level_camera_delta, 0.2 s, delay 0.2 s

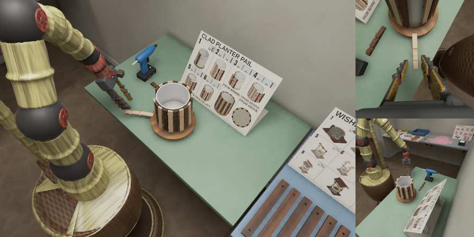R -229 909 696, 38 92 -10, -23 -1 -97, 40. Base. Camera 1001, 0 83 55, 100 0 0

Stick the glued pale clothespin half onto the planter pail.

R491499507505501521500 B500500500
